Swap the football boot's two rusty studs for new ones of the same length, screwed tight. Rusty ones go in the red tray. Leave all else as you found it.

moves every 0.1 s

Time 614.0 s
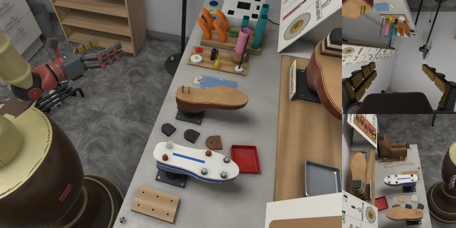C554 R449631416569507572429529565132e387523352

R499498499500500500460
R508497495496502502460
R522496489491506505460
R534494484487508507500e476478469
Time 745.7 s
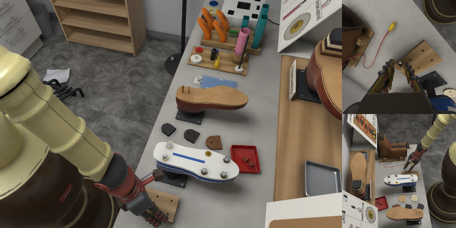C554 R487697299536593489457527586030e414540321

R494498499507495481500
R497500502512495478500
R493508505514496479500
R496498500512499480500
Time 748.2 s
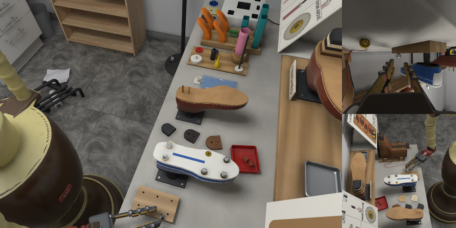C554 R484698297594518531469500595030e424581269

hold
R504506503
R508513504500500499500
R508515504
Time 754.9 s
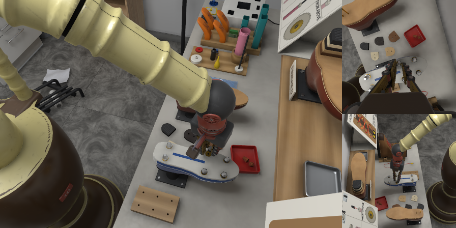C554 R527662336510598514583500444017e432534331

hold
hold
hold
R498498499
R497497499
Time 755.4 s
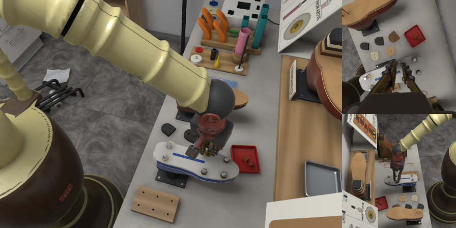C554 R527662336510598514583500444017e432534331

hold
hold
hold
hold
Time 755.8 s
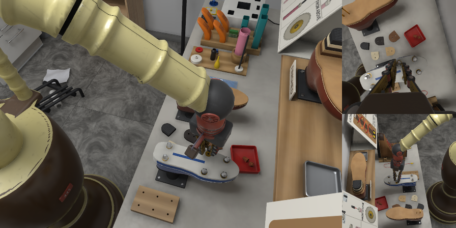C554 R526661336510598514583500444017e432534331

R498502498
R496506496
R496507496
R497505497
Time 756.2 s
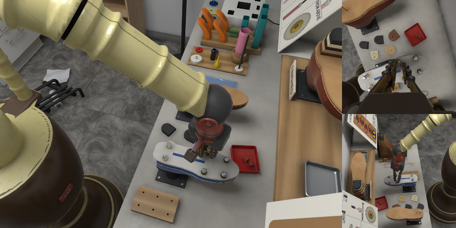C554 R526664335510598515583500444017e432535330

R498502498
R499501499
hold
R500499500
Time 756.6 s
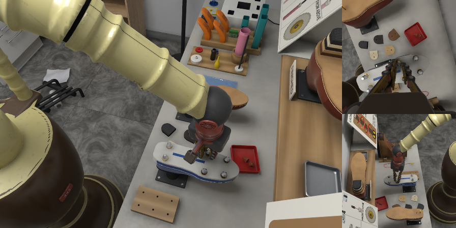C554 R526665334510598514583500444017e433535330

R499499501
R499500501
R499500501
R499501500
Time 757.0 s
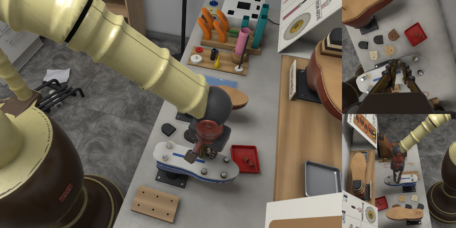C554 R526666335510598514583500444017e433536331

R499501500
R499501500
R499500500
hold
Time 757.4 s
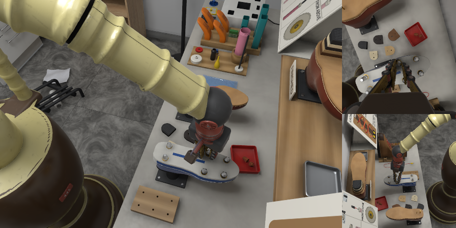C554 R526666335510598514583500444017e434536331

hold
hold
hold
R499498500
hold
hold
hold
R498498500
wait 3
R498498500500500500515
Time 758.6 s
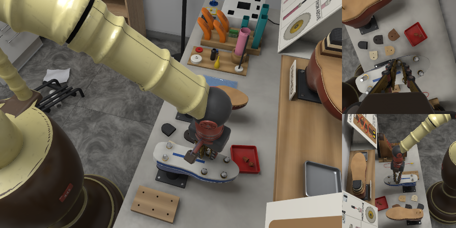C554 R526666335510598514583500444017e433536331

R498498500500500500511
hold
hold
R499498499
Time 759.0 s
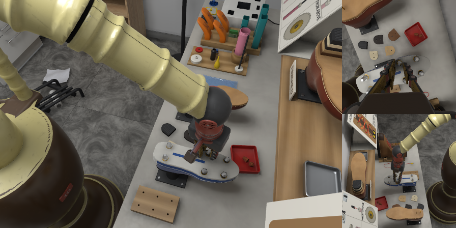C554 R526666335510599514583500444027e433536331

hold
R500498499499500501500
R501498501496500503500
R502498504492500505500
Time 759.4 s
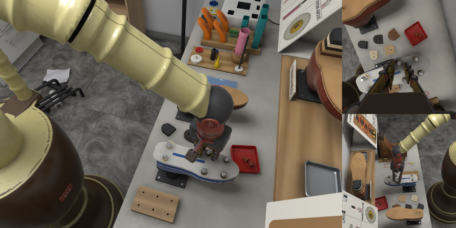C554 R526666335508599512583500444028e435536331

R502498505490500506500
R502497504490500505500
R500497502494500504500
hold
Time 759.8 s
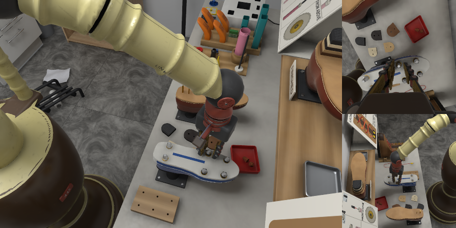C554 R527666337500600500583500444028e439538336

hold
hold
hold
hold
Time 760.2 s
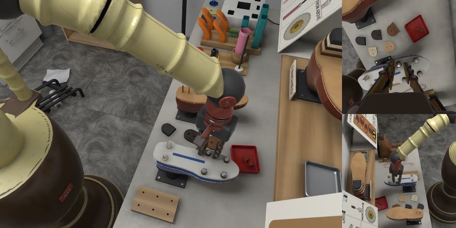C554 R527666337500600500583500444028e439538336

hold
R499498500500497499496
R499498500500478499500
R498499500500458500500
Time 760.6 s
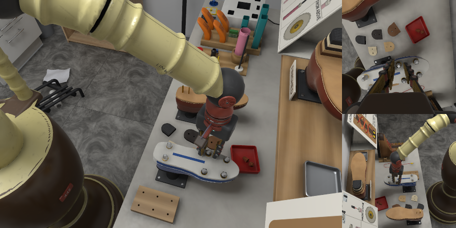C554 R528666337501600500588500453027e439538336

R498499500500447500507
R499499499500445500500
R499498499500444500500
R499498500499444500488
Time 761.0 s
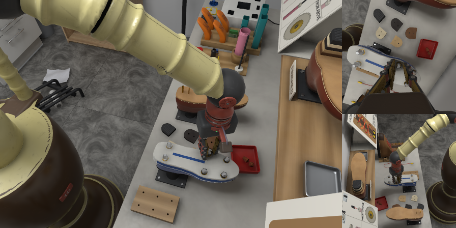C554 R528666337500600500596500527024e439538335

R498499500499444499500
R498499500500447499500
R498499499500465500500
R499498499500487500500
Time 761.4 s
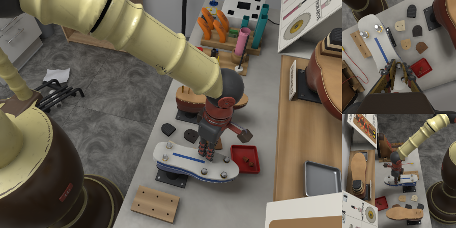C554 R527666337500600500558500581018e439538336

R499499500500505500500
R499499500500518500494
R499499500500535500500
R499499500501549500500
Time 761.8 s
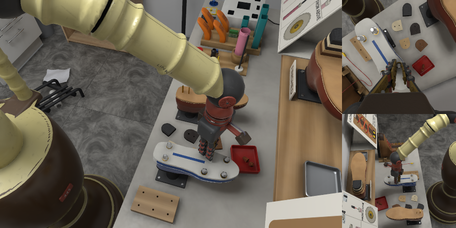C554 R527666337500600500575500566015e439538336

R499499500501557500500
R499499500501559500500
R499499500500559500500
R499499500501559500500
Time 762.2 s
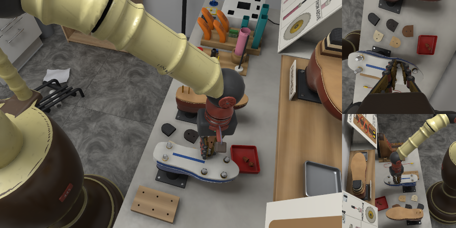C554 R527666337500600500600500492015e440538336

R499499500501559500500
R499499500501559499500
R499499500500559500500
R499499500501559500500
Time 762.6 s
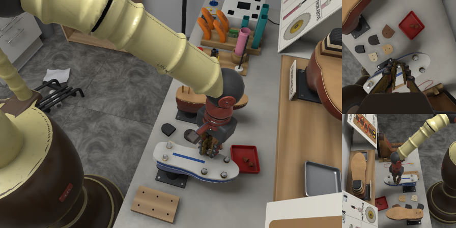C554 R527666337500600500562500422015e440537336

R499499500501559500500
R499499500501559499500
R499499500501559499500
R499499500501559499500
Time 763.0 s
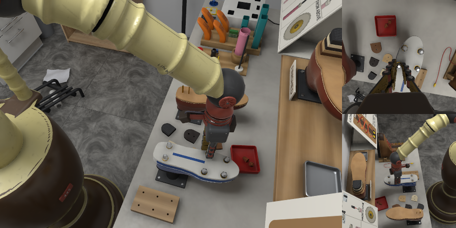C554 R527667337500600500485500401015e440537336

R499499500501559500500
R499499500501559500500
R499499500500559500500
R499499500500559499500
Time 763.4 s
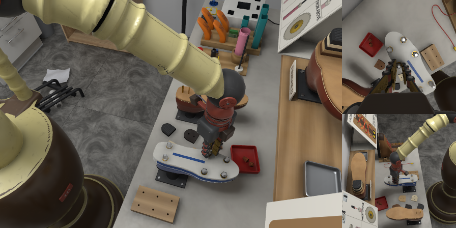C554 R527667337500600500417500444015e440537336

R499499500501559499500
R499499500501559499500
R499499500501559500500
R499499500500559500500
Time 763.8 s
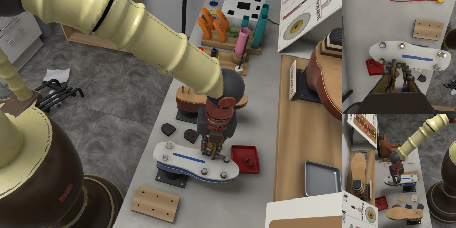C554 R527667337500600500402500522015e440537336

R499499500501559500500
R499498500501559499500
R499498500501559499500
R499498500500555500514
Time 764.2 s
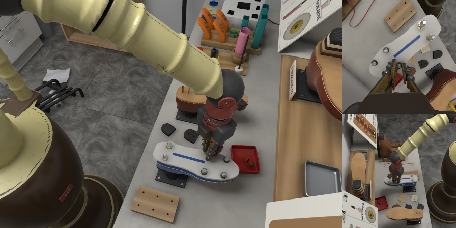C554 R527667337500600500450500587015e440537336

R499498500500536500509
R499498500500515500500
hold
hold
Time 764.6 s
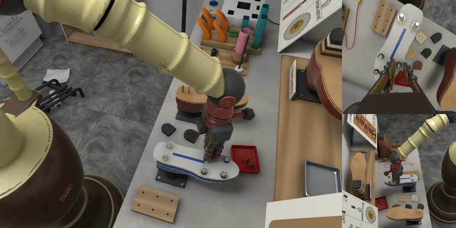C554 R528667337500600500480500598028e440537336

hold
hold
hold
R498499500500478499500
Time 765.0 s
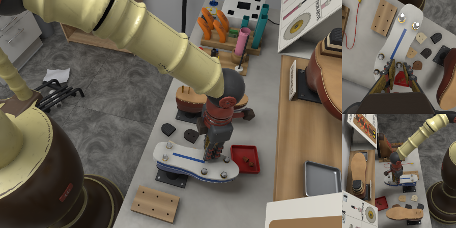C554 R528667337500600500478500598024e440537336

R498499500500455499500
R498498499500443500500
R499497499500442500500
R499498499500442500500
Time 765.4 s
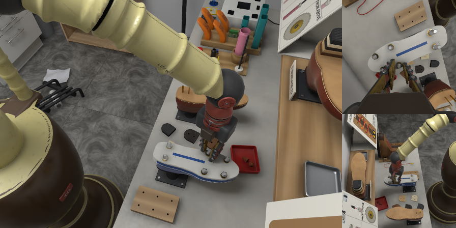C554 R528667337500600500416500554024e440536336

R499499500500442500500
R498498499499442500500
R498498499499441500500
R498498500500441500500
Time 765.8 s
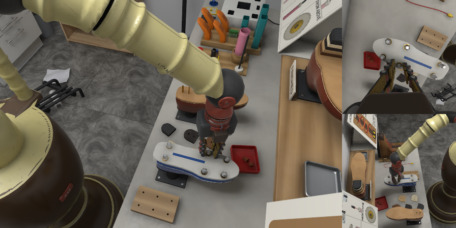C554 R527667337500600500403500476024e440536336

R499498500500442500500
R499498499500442499500
R499498499500442499500
R498498499500442500500
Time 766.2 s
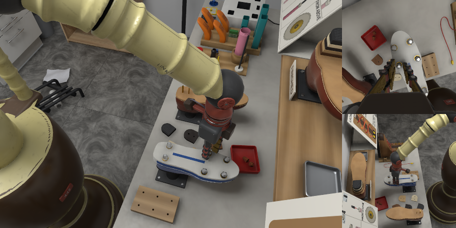C554 R527667337501600501450501413024e440536335

R499498499499442500500
R499498500499442500500
R499498500499442500500
R498498500500442500500
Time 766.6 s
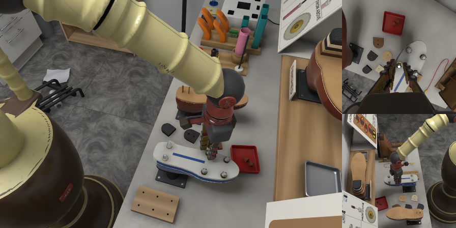C554 R528667337500600500529500404024e440536336

R498499499500442500500
R498499499500442499500
R499498499500441499500
R498498500499441500500
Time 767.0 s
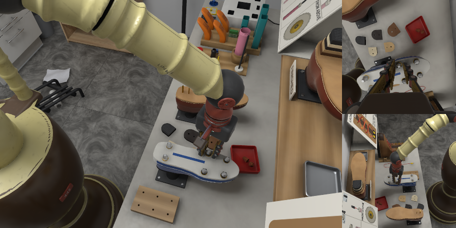C554 R527667337500600501589500455024e440536335

R498498500499442500500
R498499500500442500500
R499498499500442499487
R499498499500442499500
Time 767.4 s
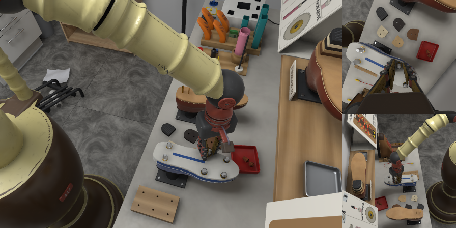C554 R527667337500600500594499534024e441536336

R499497499499446500500
R498498500500464500500
R499498500500489500500
R498498500500520500500
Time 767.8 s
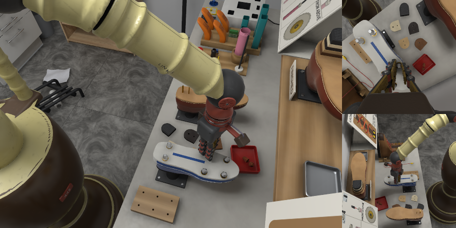C554 R527667337500600500575500566016e441536336

R498498500500543500500
R498498500501556500494
R498498500501559500500
R499499500501559500500
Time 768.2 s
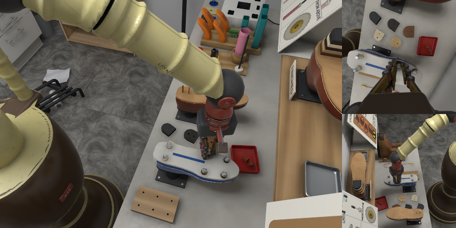C554 R527667337500600500600500496015e441535336

R499499500501558500500
R499499500501558500500
R499499500501558500500
R499499500501558500500
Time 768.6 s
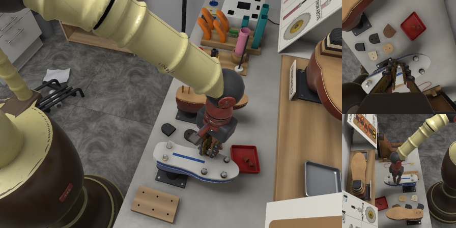C554 R527667337500600500566500425015e441536336

R498499500501558500500
R498499499501559500500
R498499499501559500500
R498499500501558500500
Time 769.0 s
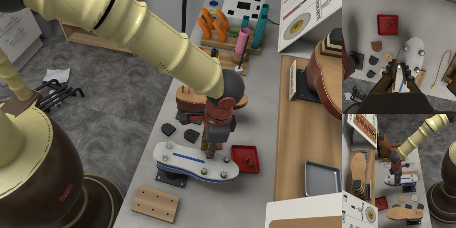C554 R527667337500600500491500400015e441535336

R498499500500558500500
R498499500500558500500
R498499500501558500500
R498499499501558500500
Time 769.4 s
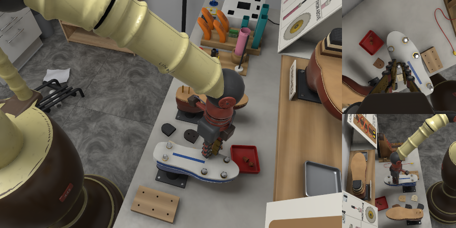C554 R527667337500600500422500438015e441535336

R498499499501559500500
R498499500500559500500
R498499500500558500500
R498499500501558500500
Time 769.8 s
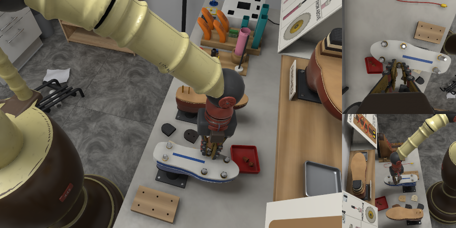C554 R527667337500600500401500514015e441535336

R498499500501558500500
R498499500501559500500
R498499500500558500500
R498499500500558500500
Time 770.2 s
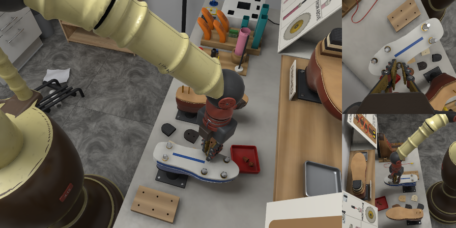C554 R527667337500600500442500581015e441535336

R498499500500555500515
R498499500501536500509
R498499500501515500500
hold
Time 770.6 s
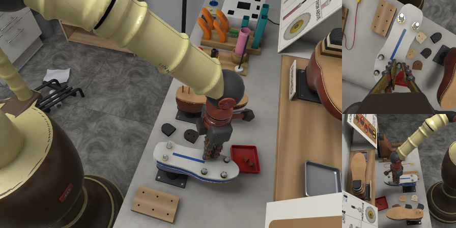C554 R527667337500600501481499598019e441535336

hold
hold
hold
hold
R499498499499478499500
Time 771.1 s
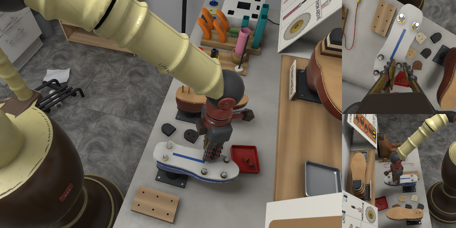C554 R527667337500600501479499598024e441535336

R499498499499455499500
R499498500499443500500
R499498499499442500500
R499498499500442500500
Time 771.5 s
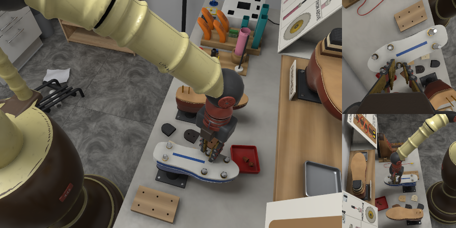C554 R527667337501600499416501555024e441535336

R498498499500442500500
R498498499500442500500
R499498500499442500500
R499498500499443500500
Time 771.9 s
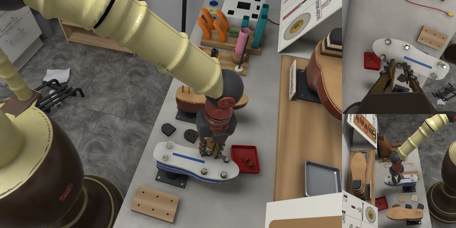C554 R527667337501600500403501478024e441535336

R499498500499443500500
R498498499500442500500
R499498499500442500500
R499498499500442501500
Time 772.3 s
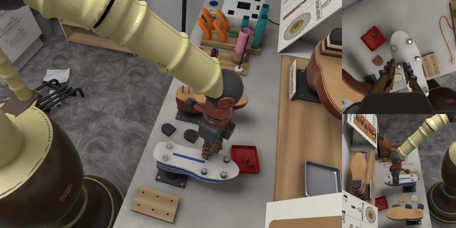C554 R527667337501600500448500414024e441535336

R499498499499442500500
R499498499499442500500
R498498500499442500500
R498498500500443500500
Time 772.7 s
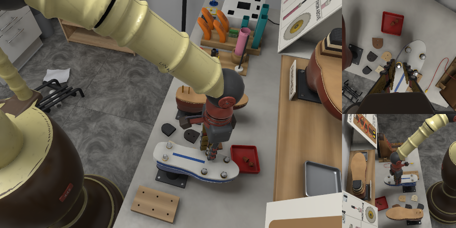C554 R527667337500600500526500404024e441535336

R499498499500443500500
R499498499500442500500
R499498499499442500500
R499498500499442500500
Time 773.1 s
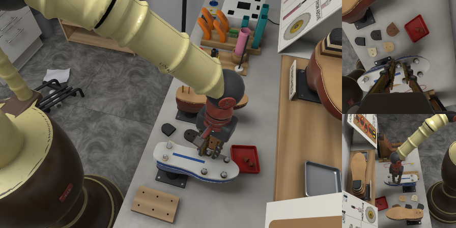C554 R528667337500600500588500452024e442535336

R499498500499442500500
R499498499500442500500
R499498499500443500487
R499497499500443500500
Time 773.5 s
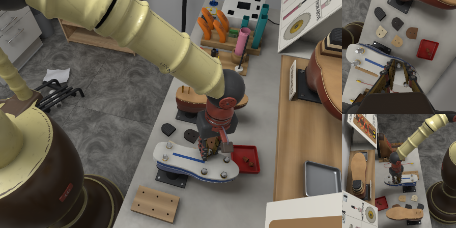C554 R528667337500600500596500530024e442535336

R498497500500446500500
R498498500500464500500
R499498499500489499500
R499498499500520499500
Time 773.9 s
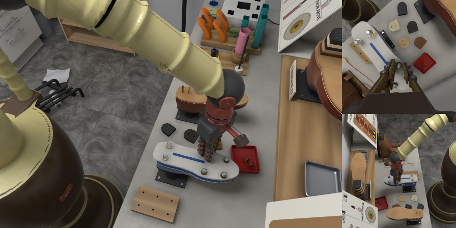C554 R528667337501600500578500563024e442535336

R499498499500543500500
R498499500500555500500
R499499500501557500500
R499499500501558499500
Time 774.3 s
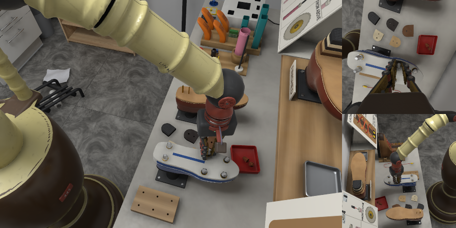C554 R527667337500600500600500493016e442534336

R499498500501558500493
R500498500500558500504
R500498500500558500500
R500498499500558499500
